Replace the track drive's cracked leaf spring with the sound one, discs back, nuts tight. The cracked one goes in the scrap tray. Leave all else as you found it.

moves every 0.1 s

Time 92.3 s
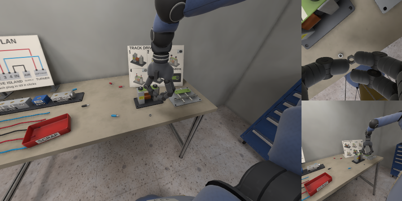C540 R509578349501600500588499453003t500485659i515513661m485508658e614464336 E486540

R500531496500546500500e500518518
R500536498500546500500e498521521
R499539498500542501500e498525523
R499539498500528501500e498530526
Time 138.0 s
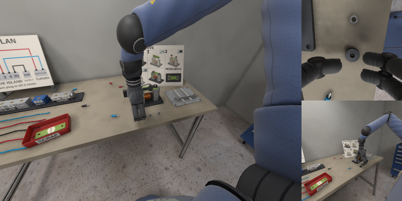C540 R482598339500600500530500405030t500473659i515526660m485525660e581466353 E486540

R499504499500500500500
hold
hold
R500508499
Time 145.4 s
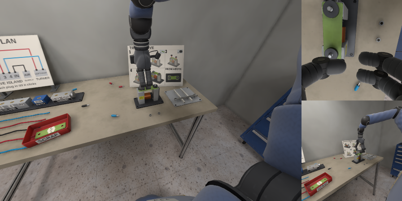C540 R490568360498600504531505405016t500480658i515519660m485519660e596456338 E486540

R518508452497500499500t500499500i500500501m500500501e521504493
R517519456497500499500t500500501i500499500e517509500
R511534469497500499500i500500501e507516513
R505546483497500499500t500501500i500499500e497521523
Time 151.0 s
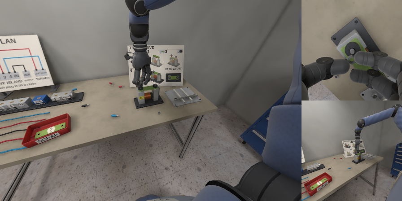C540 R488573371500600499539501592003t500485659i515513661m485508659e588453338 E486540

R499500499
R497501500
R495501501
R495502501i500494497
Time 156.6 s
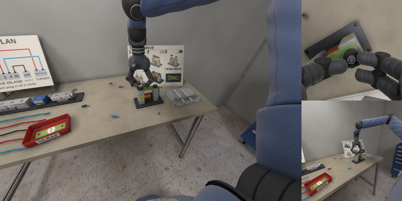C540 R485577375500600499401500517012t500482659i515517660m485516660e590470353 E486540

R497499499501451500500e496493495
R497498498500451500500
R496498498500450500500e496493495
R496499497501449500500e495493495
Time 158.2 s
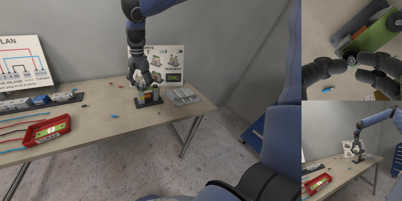C540 R484578371500600499593500464012t500482659i515517660m485516660e585454341 E486540

R502498498500451500500
R502498499500451500500e498492492
R502498500501451500500
R502498500501450500500
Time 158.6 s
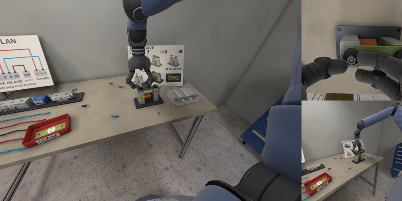C540 R485577371500600500594500535012t500482659i515517660m485516660e584450337 E486540

R502499500500450500500e497493492
R502499501500456500500t500505500i500495500m500495500
R501499500501473500500e501500499
R500499499500488500500t500505500i500495500m500495500e504506506
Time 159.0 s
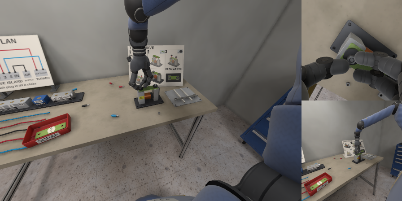C540 R486577372500600500564500577005t500485660i515513661m485512660e583448334 E486540

Rt500499499i500494500m500495500
Ri500499499m500495500
Rt500503498i500498498m500500499
Rt500506498i500498498m500500499
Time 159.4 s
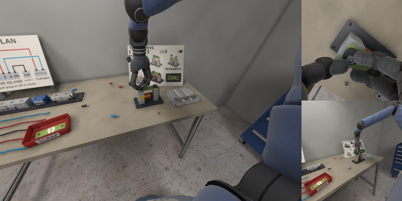C540 R486577372500600499563501578004t500484659i515513661m485509659e584449335 E486540

R499498498501506500500t500504498m500501499
R498499498501524500500
R497499497500541500500t500503498
R497499498500549500500i500496498e503510510
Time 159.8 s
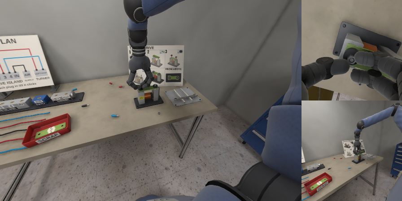C540 R486577371500600500588501547004t500485659i515513661m485509659e585451337 E486540

R496499498500550500500t500504498m500499500
R496499498500549500500i500496498
R496499499499549500500t500505497i500495497m500499499e502510510
R496499499499549500500t500506497m500499499e501509509
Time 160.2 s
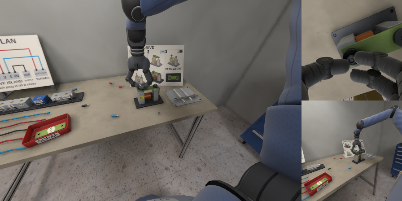C540 R484577371500600499597500476003t500485659i515513661m485508658e585454341 E486540

R497499500500549500500i500494497m500499499e501510510
R497499500500550500500m500499500
R497499500500550500500e502511510
R498499501500549500500m500499500
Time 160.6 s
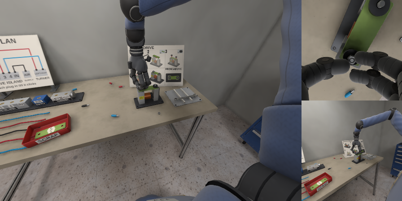C540 R483577372500600500557500418002t500485659i515513661m485507658e586458344 E486540

R498499501500549500500e501510509
R498499501500551500500
R499499502500551500500e502510509
R500499502500551500500
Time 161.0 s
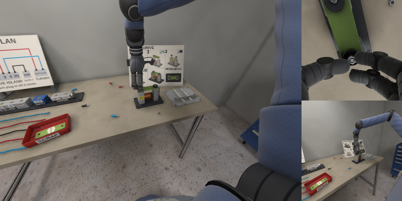C540 R483577373500600500487500401002t500486659i515513661m485507658e586462348 E486540

R500499502500552500500e503511508
R501499501500552500500
R501499501500552500500e504511508
R501499501499551500500
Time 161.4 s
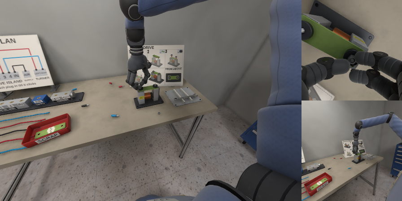C540 R483577374500600500423500437002t500486660i515513661m485507658e588466351 E486540

R501499500500550500500e505510507
R502499500500549500500
R502499499500549500500e506509505
R502499499500549500500
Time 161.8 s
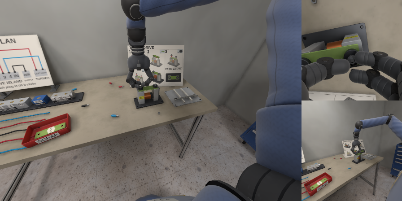C540 R485577374500600500400500504002t500486659i515513661m485507658e590470353 E486540

R502499498500550500500e505509505
R502499498500550500500
R502499497500549500500e505509505
R501499497500549500500
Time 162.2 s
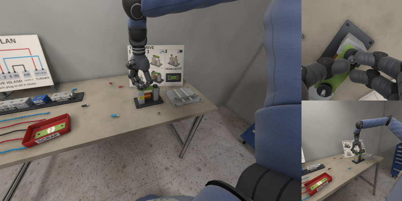C540 R486577374500600500427500569002t500486659i515513661m485507658e591473355 E486540

R501499497500549500500e505508505
R500499497500536500500t500502499i500497499e503503501
R500499498500519500500t500499500i500501500e501496497
R499499499500507500500t500498500i500502500m500502500
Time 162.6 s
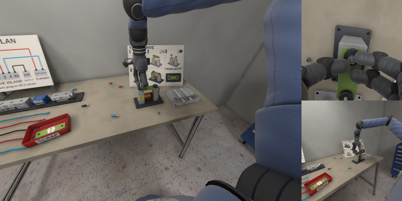C540 R486577373500600500464500593003t500485659i515514661m485507658e592474355 E486540

R499499499t500497500i500504500m500504500
Rt500496500m500508501
Rt500498499
R499498499500499500500i500500499m500505501
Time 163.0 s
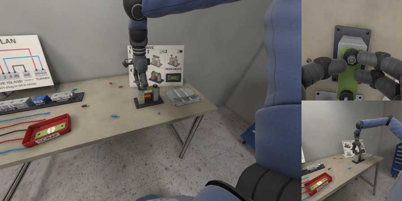C540 R486578373500600500464500593011t500482659i515517661m485514659e592474355 E486540

R499498499500485500500m500503501e500498498
R498499500500466500500
R497499501500454500500e498494496
R497499501501451500500
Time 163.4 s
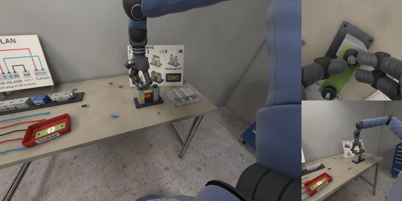C540 R486578374500600499424500565012t500482658i515516660m485516660e591471354 E486540

R497498500501451500500
R497499500500451500500e496493496
R496499500500451500500
R496498499501450500500
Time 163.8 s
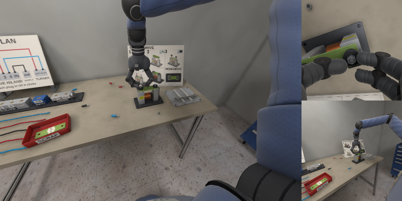C540 R484578375500600499400500498012t500482658i515516660m485516660e589468352 E486540

R497499498501450500500e496493495
R497499497501450500500
R496498496500450500500e495491494
R497498496500449499500e495491494
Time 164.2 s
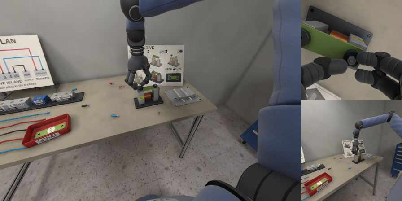C540 R483578374500600499427499432012t500482658i515516660m485516660e587464349 E486540

R497498496501449500500e496491493
R498499496501449500500e498493494
R499499496500448500500e498492494
R499499496500448500500e497492493
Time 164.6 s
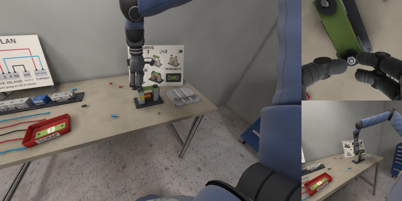C540 R483578373500600499493499400012t500482658i515516660m485516660e586460346 E486540

R499499496500449500500e498492493
R500498496501450500500e499493493
R501498496501451500500e500492492
R502499496500451500500e500492492
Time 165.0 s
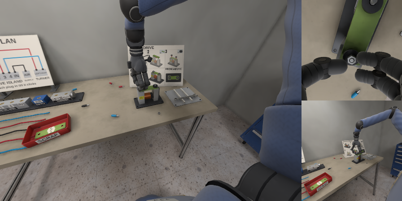C540 R483577371500600500562500421012t500482658i515516660m485516660e585456342 E486540

R502499496500450500500e499493493
R502498497500450500500e499493493
R502499498501451500500
R503499499501451500500e499493492
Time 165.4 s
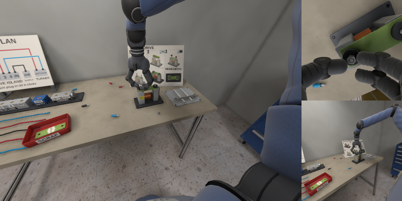C540 R484578371500600500598500482012t500482658i515516660m485516660e584452339 E486540

R503498499500451500500
R502498499500451500500e497492491
R502499500500451500500
R502499501501450500500
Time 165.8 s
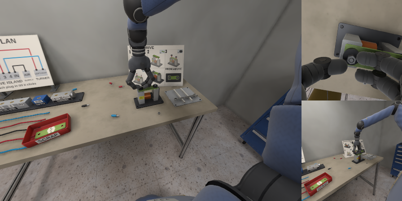C540 R486577371500600499586500552012t500482658i515516660m485516660e583448335 E486540

R501499501501456500500t500505500i500495500m500496500
R501499500500472500500
R500498499500488500500t500505500i500495500m500496500e502503503
Rt500499500i500498500m500496501
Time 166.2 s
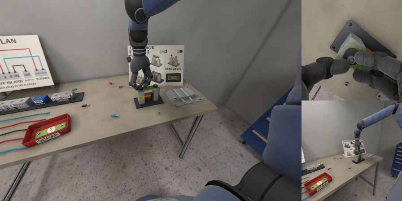C540 R486577372500600500562501578005t500485660i515513661m485512660e583447333 E486540

Ri500500499m500496500
Rm500495500
Rt500503499i500498499m500500499
R499499498500506500500t500505498i500496499m500500499
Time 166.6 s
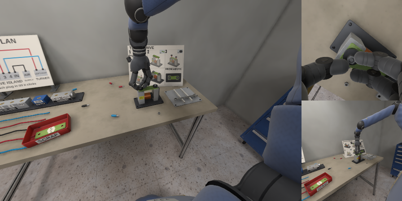C540 R486577372500600500563500577004t500485659i515513660m485509660e583448334 E486540

R498499498500524500500t500506497i500495498m500499498
R497499497500541500500t500504497m500499499
R497499497500548500500t500505497e503510511
R497499498500549500500i500494497m500499500
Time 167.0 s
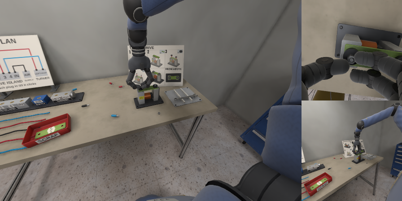C540 R485578371500600500595500530003t500485659i515513660m485508658e584451337 E486540

R496499498500549500500e502510510
R496499499500549500500e502511510
R496499499500550500500t500506497e501511510
R496499500500550500500i500493497m500499500e502511511
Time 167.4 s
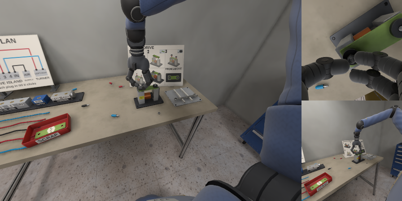C540 R484577371500600500591500460003t500485659i515513661m485507658e585454340 E486540

R497499501499549500500e502511511
R497500501499549500500
R498500501500549500500e502511510
R498500501500550500500
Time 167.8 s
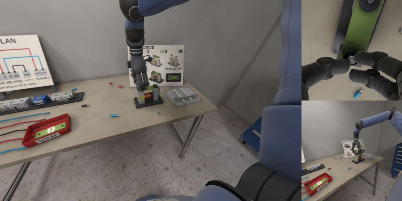C540 R483577372500600500543500409002t500485659i515513661m485507658e585458344 E486540

R499500501500551500500e503510509
R499500502500551500500
R500500502500551500500e503511509
R500499502500551500500
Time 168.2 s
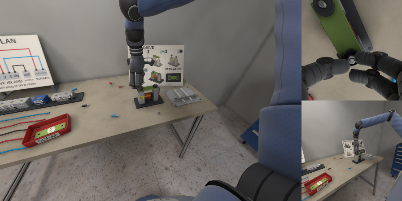C540 R483577373500600500470500405002t500485659i515513661m485507658e586462348 E486540

R501500501500552500500e505511509
R501500501500552500500
R502499500500551500500e505511507
R502499500500550500500
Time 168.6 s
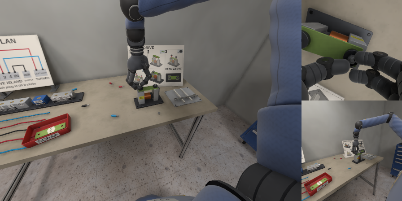C540 R484577374500600500413500451002t500486659i515513661m485507658e588466351 E486540

R502499500500550500500e505510506
R502500499500549500500
R502500498500549500500e505509506
R502500498500549500500
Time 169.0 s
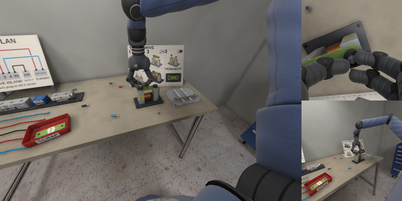C540 R485578374500600500402500521002t500486659i515513661m485507658e590470353 E486540

R502500498500549500500e505510506
R502499497500550500500
R501499497500550500500e505509505
R501500497500549500500t500505497
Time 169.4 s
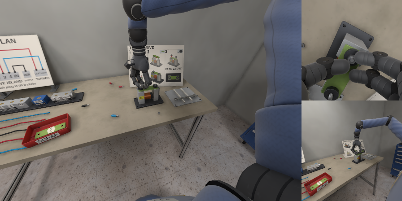C540 R486578374500600500441500581002t500485659i515513661m485507658e592473355 E486540

R500500497500536500500t500502499i500497499e503503501
R500499498500519500500t500499500i500501500e501496497
Rt500498500i500502500m500502500
R499499499500501500500t500497500i500504500m500504500
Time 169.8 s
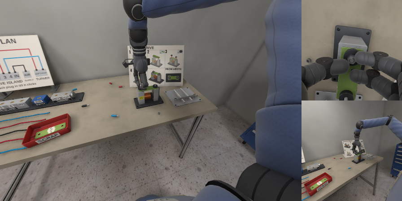C540 R486578373500600500463500593004t500484659i515514661m485507658e592473355 E486540

Rt500497500m500508501
Ri500502499m500508501
hold
R499499499500486500500m500503501e500498498
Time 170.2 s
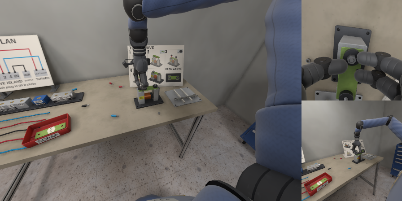C540 R486578373500600500462500592012t500482659i515517660m485516659e592473355 E486540

R498499500500466500500
R497498501500454500500e497494496
R496498501501451500500
R496498500501450500500e496493496
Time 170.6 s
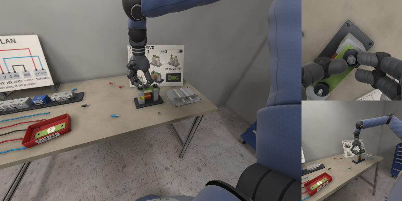C540 R485578374500600500413500550012t500482659i515517660m485516660e591470353 E486540

R497499500500450500500e496493496
R497499500500451500500
R497499499501451500500e496493495
R496498498501451500500
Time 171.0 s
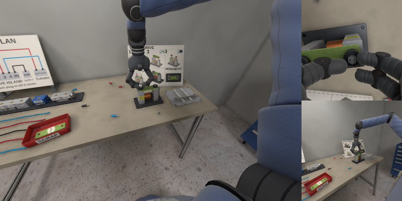C540 R484578374500600500402500480012t500482659i515517660m485516660e589466351 E486540

R496498497500450500500e495492495
R497499497500450500500e495492495
R497499496501449500500
R498499496501449500500e496493494
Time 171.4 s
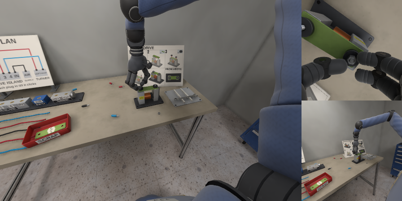C540 R483578374500600500441500419012t500482659i515517660m485516660e587463348 E486540

R498499496500448500500e496492493
R498498496500448500500e496491493
R499498495501449500500e498492493
R500499495501449500500e498492493
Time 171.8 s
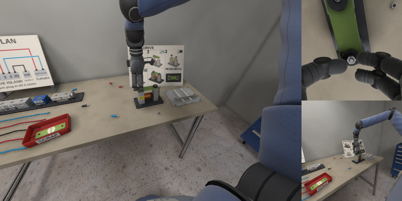C540 R483578372500600500512500401012t500482659i515517660m485516660e585458344 E486540

R501499496500450500500e499493492
R501498496500450500500e499492492
R501499496500450500500e499493493
R501499497501451500500e499492493
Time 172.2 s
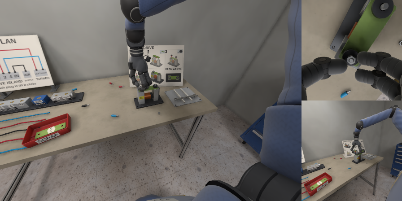C540 R483578371500600499576500435012t500482659i515517660m485516660e584454341 E486540

R502499497501451500500
R503499498500451500500e499492492
R503498499500451500500
R502498499500450500500
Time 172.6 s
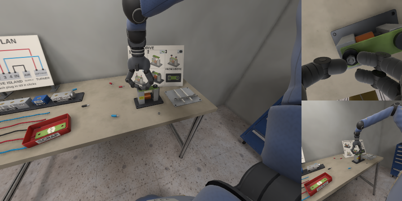C540 R485578371500600499600500500013t500482659i515517660m485516660e583450337 E486540

R502499499500450500500e497493491
R502499500501451500500
R502498500501451500500
R502498501500456500500t500506499i500495500m500495500
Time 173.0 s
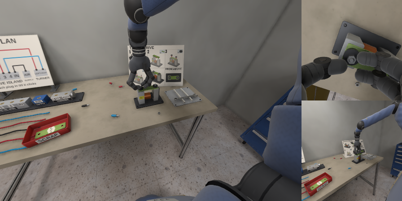C540 R486578371500600500575500566012t500482659i515517660m485516660e582447333 E486540

R501499500500472500500
R500499500500488500500t500505500i500495500m500495500e501503504
Rt500499500i500495500m500495500
Ri500500499m500495500
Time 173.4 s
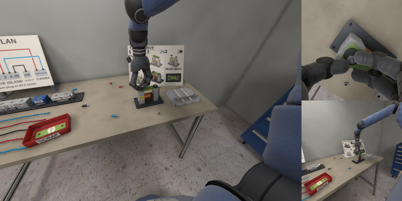C540 R486578372500600499562501578004t500484660i515512661m485510660e582447333 E486540

Rt500502498i500499499m500500499
Rt500505497i500498498m500500498
R499499498500506500500t500504498m500501499
R498499497500524500500
R497499497500541500500
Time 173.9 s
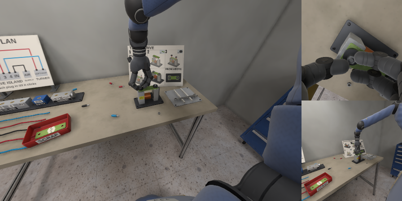C540 R486578372500600499573501569004t500485659i515513660m485509659e583448334 E486540

R497499497500548500500e503510510
R496499498500549500500t500504498i500496498
R496499498500550500500m500499500
R496499499500550500500i500495498e502511511
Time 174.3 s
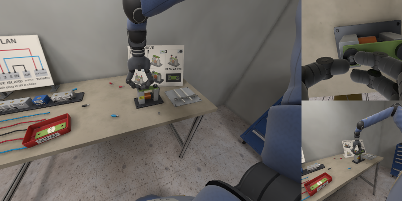C540 R485578371500600500600500504003t500485659i515513660m485509659e584452338 E486540

R497499499500550500500t500505497i500494497e500509509
R497499500500549500500m500499499
R497499500500549500500t500506497i500494497m500498499
R497499501500550500500e501510510
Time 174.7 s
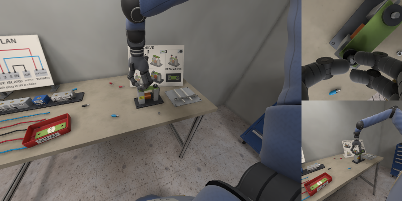C540 R484578371500600500578500437003t500485659i515513660m485508658e585456342 E486540

R497499501500550500500
R498499501500550500500i500493497e502510510
R499499501499550500500
R499499502499551500500e503511509
